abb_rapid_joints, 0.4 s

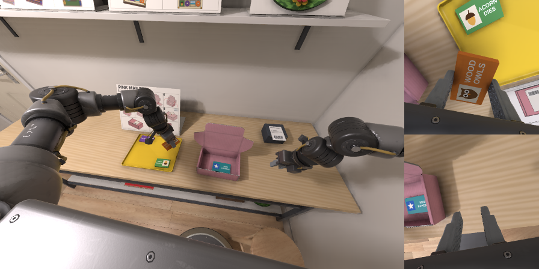R joints 92 49 -107 124 -60 -19 -20, 476 -252 162, 26 20 -95, 4 -98 -20, 29. L joints 83 42 -98 102 -69 -11 113, 535 272 122, 14 -10 -98, 58 82 0, 53. Torso joints 806. Base. Head 11 49. Camera 127 16 699, 65 13 -75, 19 -98 0
T_ROB_R: MoveAbsJ [92.2,49.1,-107.5,124.2,-60.0,-18.5,-20.3], vmax, fine, tool0;
T_ROB_R: g_MoveTo 29.5;
T_ROB_L: MoveAbsJ [83.4,42.0,-98.2,101.8,-69.3,-11.5,112.7], vmax, fine, tool0;
T_ROB_L: g_MoveTo 53.0;
Set_torso [806.0];
Set_base [0.0,0.0,0.0];
Set_head [11.2,48.7];

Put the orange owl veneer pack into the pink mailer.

T_ROB_R: MoveAbsJ [92.0,49.0,-107.5,124.1,-59.8,-18.7,-20.5], vmax, fine, tool0;
T_ROB_L: MoveAbsJ [84.6,38.2,-100.0,106.6,-68.3,-8.3,91.2], vmax, fine, tool0;
T_ROB_L: g_MoveTo 43.5;
Set_torso [807.4];
